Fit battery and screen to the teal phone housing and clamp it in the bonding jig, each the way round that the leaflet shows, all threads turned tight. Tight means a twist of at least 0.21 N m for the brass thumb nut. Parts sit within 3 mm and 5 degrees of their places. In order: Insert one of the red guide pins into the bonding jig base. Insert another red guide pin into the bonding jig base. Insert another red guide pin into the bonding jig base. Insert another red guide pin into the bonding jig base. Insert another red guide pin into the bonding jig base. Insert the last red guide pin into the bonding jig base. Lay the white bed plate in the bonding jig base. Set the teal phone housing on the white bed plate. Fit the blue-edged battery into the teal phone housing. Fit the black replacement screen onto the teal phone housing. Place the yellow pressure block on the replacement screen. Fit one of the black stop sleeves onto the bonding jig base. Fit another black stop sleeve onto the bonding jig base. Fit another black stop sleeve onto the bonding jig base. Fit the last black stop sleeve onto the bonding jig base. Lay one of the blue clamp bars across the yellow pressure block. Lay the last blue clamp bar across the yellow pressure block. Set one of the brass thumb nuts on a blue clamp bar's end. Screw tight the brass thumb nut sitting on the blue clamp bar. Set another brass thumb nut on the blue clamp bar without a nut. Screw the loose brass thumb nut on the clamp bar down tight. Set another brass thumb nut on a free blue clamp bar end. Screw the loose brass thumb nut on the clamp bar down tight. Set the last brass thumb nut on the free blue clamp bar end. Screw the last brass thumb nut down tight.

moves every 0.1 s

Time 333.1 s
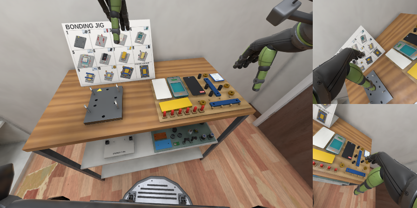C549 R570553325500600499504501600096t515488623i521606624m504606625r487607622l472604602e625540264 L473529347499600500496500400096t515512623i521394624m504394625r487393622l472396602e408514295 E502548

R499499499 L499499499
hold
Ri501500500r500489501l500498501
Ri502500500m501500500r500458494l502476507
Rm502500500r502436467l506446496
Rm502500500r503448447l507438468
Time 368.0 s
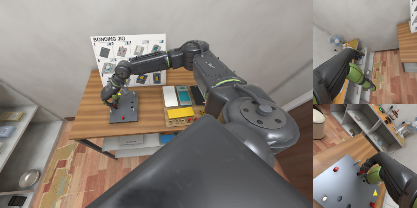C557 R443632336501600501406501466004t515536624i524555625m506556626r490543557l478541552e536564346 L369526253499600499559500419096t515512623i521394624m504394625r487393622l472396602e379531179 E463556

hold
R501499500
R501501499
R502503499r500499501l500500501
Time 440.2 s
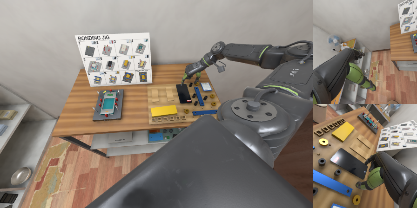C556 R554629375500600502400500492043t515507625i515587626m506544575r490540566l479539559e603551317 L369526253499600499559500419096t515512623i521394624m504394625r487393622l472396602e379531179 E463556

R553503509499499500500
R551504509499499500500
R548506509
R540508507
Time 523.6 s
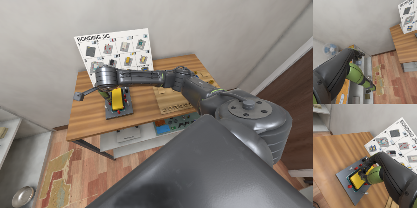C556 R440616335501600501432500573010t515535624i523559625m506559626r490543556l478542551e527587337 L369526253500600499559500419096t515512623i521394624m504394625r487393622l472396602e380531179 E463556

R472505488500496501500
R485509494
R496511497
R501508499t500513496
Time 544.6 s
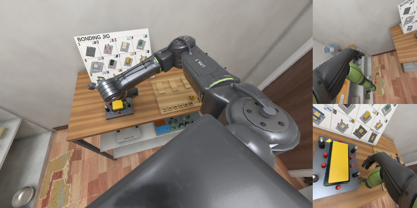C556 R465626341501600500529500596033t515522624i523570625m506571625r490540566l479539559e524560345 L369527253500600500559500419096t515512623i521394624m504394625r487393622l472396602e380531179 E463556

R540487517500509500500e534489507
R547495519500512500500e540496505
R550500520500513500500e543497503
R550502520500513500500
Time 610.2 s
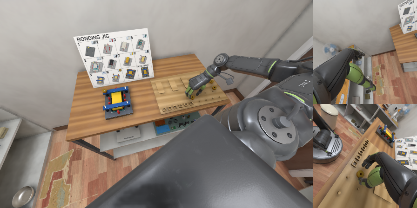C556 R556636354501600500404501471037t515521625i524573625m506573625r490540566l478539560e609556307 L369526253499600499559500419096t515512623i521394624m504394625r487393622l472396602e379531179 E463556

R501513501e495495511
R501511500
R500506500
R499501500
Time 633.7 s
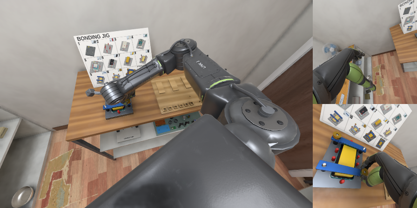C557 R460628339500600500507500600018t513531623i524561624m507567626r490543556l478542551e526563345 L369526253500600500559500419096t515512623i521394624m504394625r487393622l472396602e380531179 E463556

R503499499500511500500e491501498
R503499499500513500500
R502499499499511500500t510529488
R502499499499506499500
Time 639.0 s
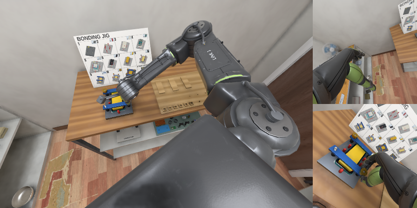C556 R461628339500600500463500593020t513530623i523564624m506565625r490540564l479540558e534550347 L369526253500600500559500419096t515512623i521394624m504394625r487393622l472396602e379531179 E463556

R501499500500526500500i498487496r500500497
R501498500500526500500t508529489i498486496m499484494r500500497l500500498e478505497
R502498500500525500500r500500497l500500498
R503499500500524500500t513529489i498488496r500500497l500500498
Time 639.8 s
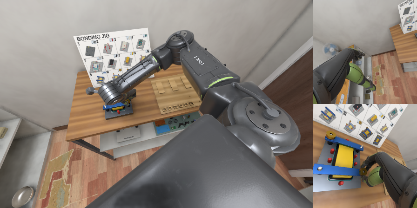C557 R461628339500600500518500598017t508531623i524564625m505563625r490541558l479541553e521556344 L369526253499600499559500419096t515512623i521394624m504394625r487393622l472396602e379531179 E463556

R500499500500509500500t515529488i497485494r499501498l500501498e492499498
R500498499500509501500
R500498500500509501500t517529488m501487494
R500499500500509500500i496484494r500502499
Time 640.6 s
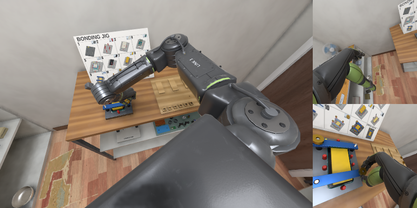C556 R461629339501600500542499591018t512531623i523565625m507562624r490543556l478541551e516558343 L369526253499600500559500419096t515512623i521394624m504394625r487393622l472396602e379531179 E463556

R499499500500516500500t515529487e489502496
R499499500500520501500e487493496
R498499500500517501500
R498498501500512501500e491495497
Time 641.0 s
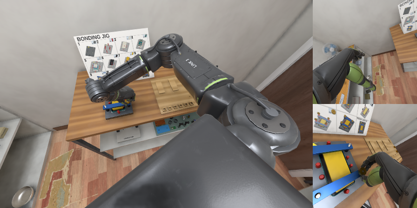C556 R461629339501600500561499579017t511532623i524565625m507562624r490543556l478541551e512557342 L369526253500600500559500419096t515512623i521394624m504394625r487393622l472396602e379531180 E463556

R499498501500510501500e491493497
R501499500500499500500t517528488i497482494e500500500
Rm499491496e504506501
Ri498480493m499494498
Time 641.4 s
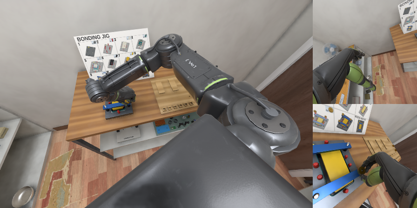C556 R462629338502600500563499578014t515533623i523566625m506557622r490543556l478541551e511558342 L369526253499600500559500419096t515512623i521394624m504394625r487393622l472396602e379531180 E463556

R498499503
Rm500497499
R501499500500500500500
hold
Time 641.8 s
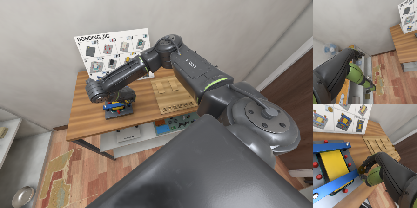C556 R462629338502600500563499578013t517533623i524567625m506555622r490543556l478541551e512558342 L369527253500600500559500419096t515512623i521394624m504394625r487393622l472396602e379531180 E463556

Ri496478492m500499500
hold
R501499500500500500500
hold
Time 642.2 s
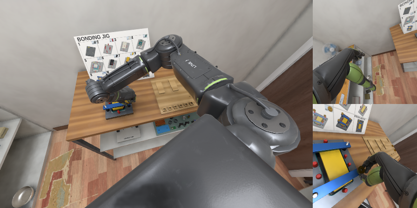C556 R462629337503600500563498578012t517534623i522567625m506555622r490543556l478541551e512558342 L369527253500600500559500419096t515512623i521394624m504394625r487393622l472396602e379531180 E463556

Rt510524489i499480492m500496497
Rt506523490i500481493
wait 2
Rt503514495i500488496
Rt501502499i500498499m500501500
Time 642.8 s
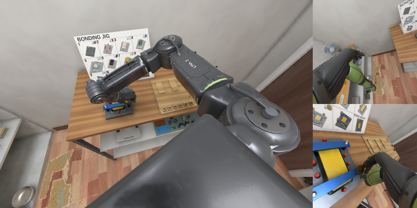C556 R463629337503600499563498577009t519535623i522566625m506551619r490543556l478541551e512558342 L369526253499600500559500419096t515512623i521394624m504394625r487393622l472396602e379531180 E463556

Rt500498500i500502500m500502501
Rt501497500i499503500m500505501
Rt501492500i500508500m500512502r500499501l500499501
Rt499487501i501511500m500517504r500499502l500499504
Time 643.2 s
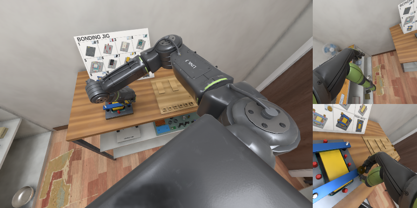C556 R463629337503600500563498577016t518531623i521569625m506554620r490543556l478541551e512558341 L369527253500600499559500419096t515512623i521394624m504394625r487393622l472396602e379531180 E463556

Rt498486501i502509500m501516504r500498506l500499503
Rt497493501i502501500m500511503r500499504l501499506
Ri501496500r500497504l501499504
Rt498502500m500503501r500498503l501499504
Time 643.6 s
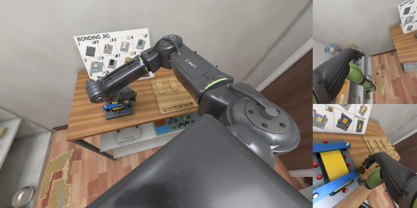C556 R462629337503600500563498578041t516518624i523576625m506572624r490540561l478540557e512558341 L369526253500600500559500419096t515512623i521394624m504394625r487393622l472396602e379531179 E463556

R501499501500492501500r500499503
R499499503500471502500t499501500
R498499505500454501500l500500501e523482509
R499499503500447500500r500501502e531480510
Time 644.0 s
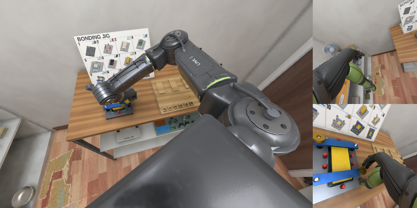C556 R462629339501600500530500596040t515519624i523574625m506574625r490539564l479539559e518554344 L369527253500600500559500419096t515512623i521394624m504394625r487393622l472396602e380531179 E463556

R501499501500447500500
R501499499500447500500e542486508
R501499499500455500500
R501499500500475501500
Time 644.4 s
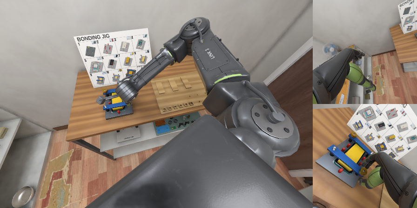C556 R461629339501600501456500590040t515519624i523574625m506574625r490540566l479539560e534548347 L369526253500600500559500419096t515512623i521394624m504394625r487393622l472396602e379531179 E463556

R501499500
hold
hold
R500499501t500509500i500491500m500491500
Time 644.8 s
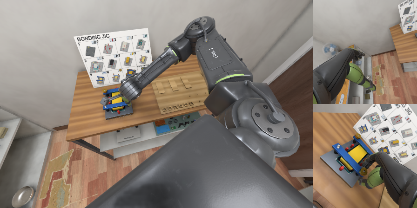C556 R461629339501600501450500587040t515519624i523574625m506574625r490540566l479539560e536548347 L369527253500600500559500419096t515512623i521394624m504394625r487393622l472396602e379531179 E463556

R498498502t500512500i500489500m500488500
Rt500511500i500489500m500488500
R500498500500502500500t500505500i500495500m500499500
R501499500500509500500t501510497i500498499m500496498r500500499l500500499e490499499
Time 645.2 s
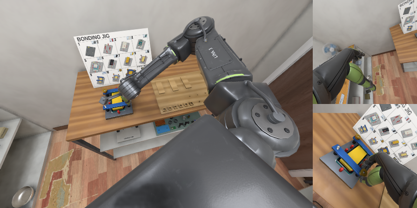C556 R460628339501600500451500587023t515527625i524564625m506565626r490540566l479539560e535548347 L369526253500600500559500419096t515512623i521394624m504394625r487393622l472396602e379531179 E463556

R501499500500518500500t503523492i499493497m499491495r500500497l501500497
R501499500500522500500t504530487i498488495m499485493
R500499500500523500500r500500497
R501498501500523500500t506530488i498486495m500483493r500500497l501500497e481506497
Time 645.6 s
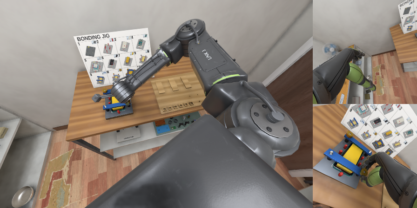C556 R460629339501600500479500598019t511530623i524562624m506565625r490540563l479539557e528550346 L369526253500600500559500419096t515512623i521394624m504394625r487393622l472396602e379531179 E463556

R501498501500523500500i498487496
R502498500501523500500t511530488r500500497
R502498500501522500500r500500497l500500498e483504496
R503498500500516500500t515530488m498481492l500500498
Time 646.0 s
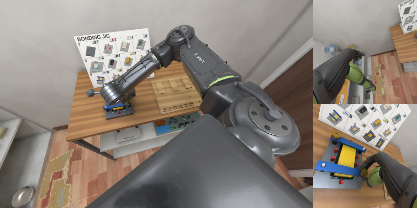C557 R460629339501600501512499599018t506530623i525560624m508566625r491540560l479539554e520552344 L369527253500600499559500419096t515512623i521394624m504394625r487393622l472396602e380531179 E463556

R503498499500511500500t517531488r500501498
R502499499500497500500t518531488l500501498
hold
Rt502528488i497489496m497477489r499501499
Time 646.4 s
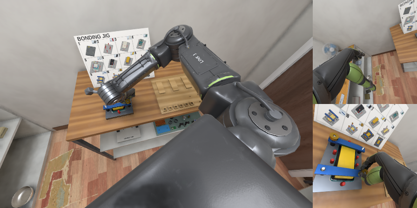C557 R460628339500600501514499599011t523536622i524558624m508566626r491541558l479540552e520552344 L369526253500600499559500419096t515512623i521394624m504394625r487393622l472396602e380531179 E463556

Rt493519491i498490496m498482492l500501499
Rt492510496i498489496m498483493r499501499 L502499498
R502498498500500500500t492511495i499488496r500501499
Rl500501500
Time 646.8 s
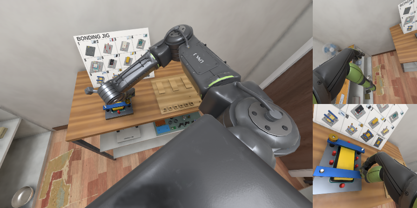C557 R460628340500600501514499599000t527550618i523557624m506561625r490542557l478541551e520552344 L369526252500600499559500419096t515512623i521394624m504394625r487393622l472396602e380531178 E463556

Rt493513494i498487495m500483492r500502499
Ri498486495m500483492
Rt494512494i498487495r500501500
Rt494501500i499495498m499492495r500499502l500499501
Rt491482504i500508500m501505498r500498506l501498505
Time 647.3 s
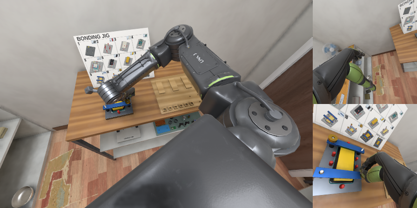C557 R459628340500600502515498599000t526550619i523557625m505560626r490543556l478542551e520552344 L369526253500600499559500419096t515512623i521394624m504394625r487393622l472396602e380531179 E463556

Rt489470505i501517501m501512499r500499506l501497506
Rt489468505i501517501m501515500r500499504l501498507
Rt487467505r500500502
Rt489475502i500504500m500505501r500500502l500500502
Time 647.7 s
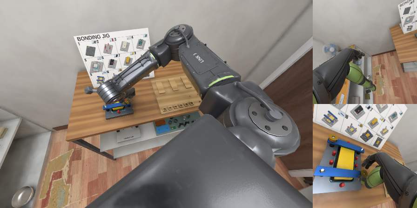C556 R460627340500600502515498599032t519525623i524573626m507572625r490541562l479539558e520552344 L369526253500600500559500419096t515512623i521394624m504394625r487393622l472396602e380531179 E463556

R501501501t497494501r500500502l500500501
R501500501500494500500t501504500i500499500r500500502
R501500498499475499500t503508500
R502500497499456499500t502506500r500499501e533487507
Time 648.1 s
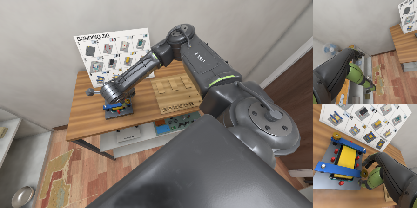C556 R460628340501600501499499600043t514516624i524574626m506575626r490541565l478539559e523551345 L369526253500600499559500419096t515512623i521394624m504394625r487393622l472396602e380531179 E463556

R503499498500448500500r500499501
R503499499500446500500e544486504
R502499499500446500500
R501498500500451500500e532484499
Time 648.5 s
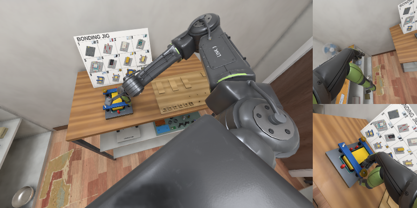C556 R460629339501600501428501570040t515519624i524574626m506575626r490540566l479539560e540545347 L369526253499600500559500419096t515512623i521394624m504394625r487393622l472396602e379531179 E463556

R500498500500470501500
hold
hold
hold
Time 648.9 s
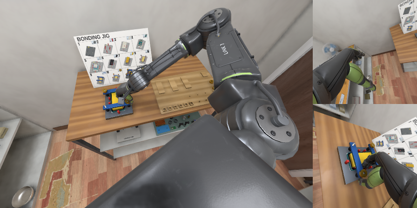C556 R460629339501600501412500548040t515519624i524574626m506575626r490540566l479539560e545543347 L369527253500600499559500419096t515512623i521394624m504394625r487393622l472396602e379531179 E463556

R504498499t500507500i500492500m500492500
R506498498500500500500t500512500i500487500m500487500
R504499498i500487500m500487500
R502499499500502500500t500511500i500494500m500494500
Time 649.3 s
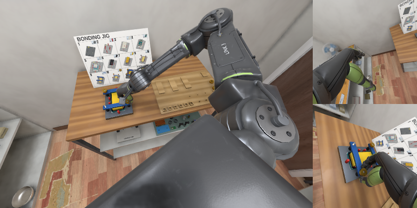C556 R461628339500600501412500548023t515528625i524565626m507566627r490540566l479539560e546543347 L369527253500600500559500419096t515512623i521394624m504394625r487393622l472396602e379531179 E463556

R501500499500510500500t501504499i499496499m500496498
R502500498500519500500t502516494i498491496m499490495r500500498l501501498
R502500499500523500500t504527488i497485494m499484492r500500497e485507501
R502500499500524500500t505529488i497484494m499482492l501501497
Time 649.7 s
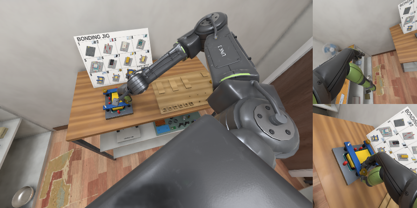C556 R461628338500600501423500564020t513530624i524563626m506566626r490540565l479539559e543545347 L369527253500600500559500419096t515512623i521394624m504394625r487393622l472396602e379531179 E463556

R502499499500525500500t506529488i497483494m499481492r500500497l501500497
R502499500500525500500r500500497
R503499500500524500500t510529488l500500498e479503499
R503499500500524500500t513529488i497486495m499480491r500500497l500500498
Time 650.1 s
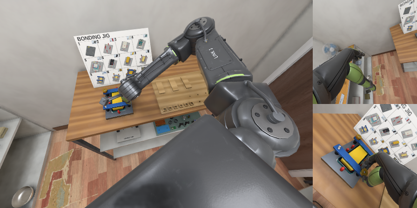C557 R461628338500600501454499589017t507531623i525561625m506567626r490540561l479539555e535548347 L369526253500600499559500419096t515512623i521394624m504394625r487393622l472396602e380531179 E463556

R504499500500519500500
R502499499500493500500t517529488m499479490r500501497l500501498
hold
Rt508528488m498478490l500501498
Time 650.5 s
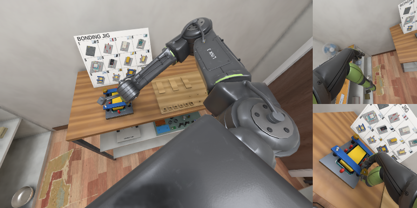C556 R460628338500600501456499590017t516532623i525560625m508567626r490541558l479540553e534548347 L369526253500600500559500419096t515512623i521394624m504394625r487393622l472396602e380531179 E463556

hold
R502499500t505528489r499501499l500501499
R503499500500503500500
R503499500500509500500
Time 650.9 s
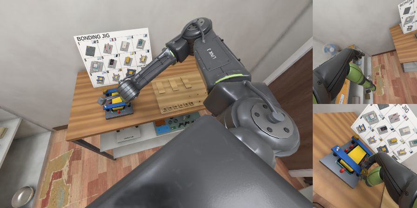C556 R460628338500600501457499590017t516532623i525560625m506567626r490542557l478541551e534549347 L369526253500600500559500419096t515512623i521394624m504394625r487393622l472396602e380531179 E463556

R503499500500512500500r500501499e489500499
R503499500500508500500
R505499500500504499500t499523490m499477490r500501499
Rt493517492i497488495m499475488
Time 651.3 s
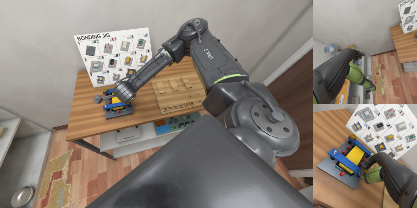C557 R460628338499600501467498594000t526549618i523555623m506564626r490543556l478541551e531549346 L369526253500600499559500419096t515512623i521394624m504394625r487393622l472396602e380531179 E463556

Rt493511495m499481492
R503499499500500500500i498489496
Ri498489496m500481492
R504499498t494511495i498488496m501481492
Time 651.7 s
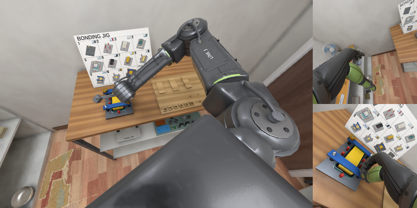C557 R459628339499600502467498594000t526550618i523555624m505562626r490543556l478541551e531549346 L370526253500600500559500419096t515512623i521394624m504394625r487393622l472396602e380531179 E463556

Rt494512494i498487495m500481491
Rt494511495i498487495
Rt494500500i499495498m499490495r500499502l500500501
Rt491481505i501509500m501504498r500498506l500499503
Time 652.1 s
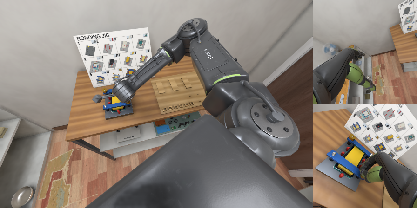C557 R459627339499600502467498595000t526550618i524556625m505561626r490543556l478541551e531549346 L369526253500600499559500419096t515512623i521394624m504394625r487393622l472396602e380531179 E463556

Rt489469506i500517501m501512499r500497507l500498505
Rt489468506i500514501m500513499r500499507
Rt488468505i499512501m500511501
Rt492482501m500504500r500500502l501500502
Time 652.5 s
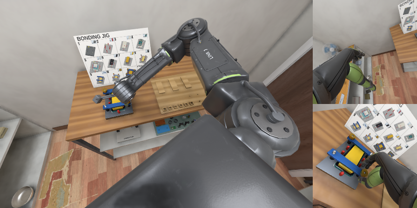C556 R460627339499600502468498595038t516520624i524572626m506574625r490540564l478539556e530549347 L369526253499600500559500419096t515512623i521394624m504394625r487393622l472396602e379531180 E463556

Rt498496500r500500502
Rt501504500i500500499m500499500
Rl500500502
R502499499
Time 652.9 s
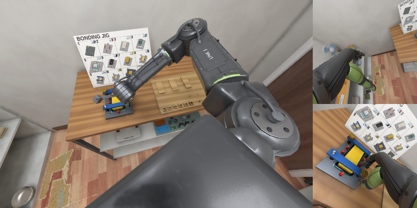C556 R459628339500600501467499595042t514518624i523574625m506575625r490540566l479540558e530549346 L369526253500600499559500419096t515512623i521394624m504394625r487393622l472396602e379531179 E463556

R505499500
R507500502499495500500
R505500502499477499500
R503500501500460499500e535489502
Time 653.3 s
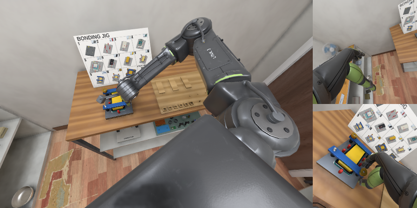C556 R461628339500600500454500589040t515519624i523574625m506574625r490540566l478539559e536548347 L369526253500600500559500419096t515512623i521394624m504394625r487393622l472396602e379531180 E463556

R502499500501451500500
R502498500501454500500e528484498
R501498500500473500500
R500498500500491501500
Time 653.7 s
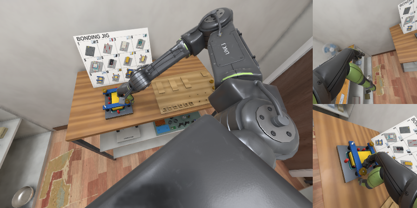C557 R461628339500600501412500548040t515519624i523574625m506574625r490540566l478540559e546542346 L369526253499600499559500419096t515512623i521394624m504394625r487393622l472396602e379531179 E463556

hold
R501499499500500500500
hold
R502499500
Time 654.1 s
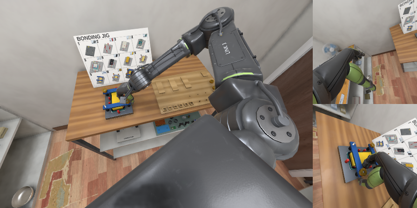C556 R461628339500600501412499547040t515519624i523574625m506574625r490540566l478540559e547542346 L369526253500600499559500419096t515512623i521394624m504394625r487393622l472396602e379531179 E463556

Rt500507500i500494500m500493500
R501500500t500511500i500489500m500488500
R501500499t500511500i500489500m500488500
R501500499t500511500i500489500
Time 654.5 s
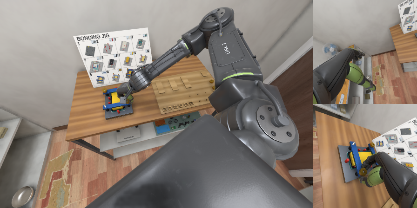C556 R461628339500600501412499547023t515527624i524566626m506565626r490540566l478540559e547542346 L369526253500600500559500419096t515512623i521394624m504394625r487393622l472396602e379531179 E463556

Rt501504499i500498499m500497498
Rt502516495i499493497m500492496r500500497l501500498
Rt504528488i498487494m499486493
Rt504529488i498485495m499485493r500500497l501500497
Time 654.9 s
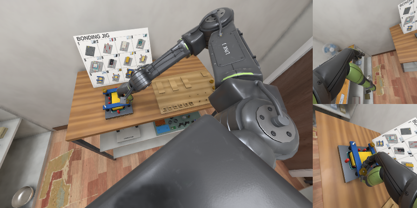C557 R461628339500600501412500547020t515530624i524565625m506564625r490540564l479540557e547542346 L369526253500600499559500419096t515512623i521394624m504394625r487393622l472396602e379531179 E463556

Rt503530488i497483495m499483493r500500497
Rr500500497l500500498
R501499499500501500500i497483494r500500497l500500498
R501499499500508500500m500485493r500500497l500500498
